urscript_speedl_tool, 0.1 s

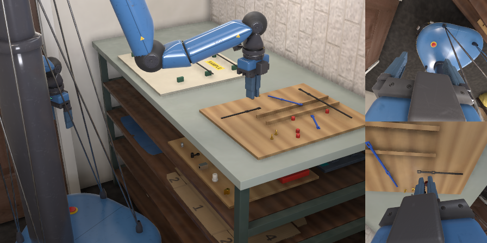R 197 662 1446, 0 100 0, -76 0 -65, 10. L -504 880 1722, 0 100 0, 79 0 -62, 94. Base. Camera 1508, -2 46 89, 100 4 0

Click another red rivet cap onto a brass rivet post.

speedl(in_tool([-0.255, -0.111, -0.001, -0.01, 0.02, -0.84]), a=5) # right
rq_move(254) # right
speedl(in_tool([0.000, 0.000, 0.000, 0.00, 0.00, 0.00]), a=5) # left
rq_move(0) # left
set_base([0.000, 0.000, 0.00])
